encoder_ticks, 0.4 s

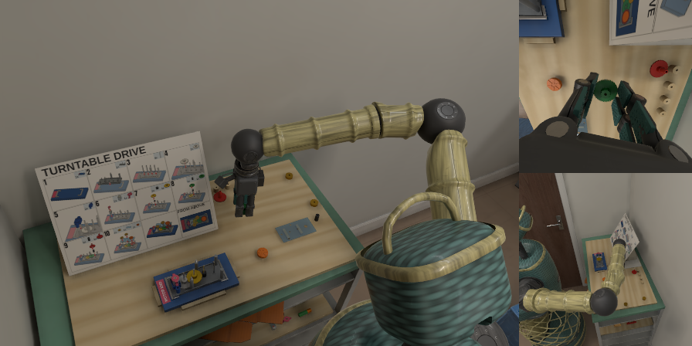R joints 115 26 73 109 -71 -79 1, 651 31 108, 0 0 -100, 97 -24 0, 35. Torso joints 482. Camera -80 359 1059, 63 -32 -71, -37 -92 8
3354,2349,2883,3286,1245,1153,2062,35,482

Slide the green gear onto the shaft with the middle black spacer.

3381,2255,2912,3323,1280,1178,2259,32,483
